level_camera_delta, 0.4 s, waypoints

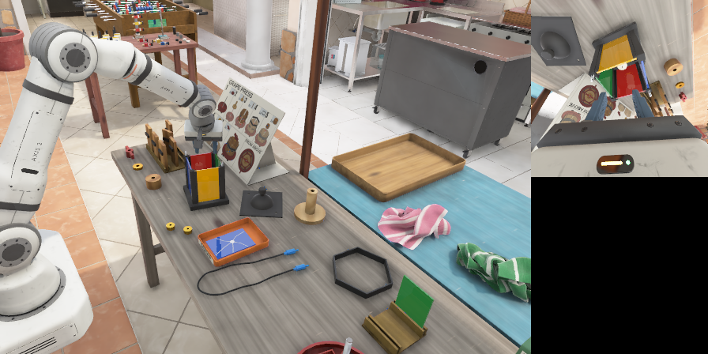R -167 605 1079, -3 90 43, -100 0 -6, 46. Camera 810, 2 55 84, 100 -4 0

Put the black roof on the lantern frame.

R624523495497556501500
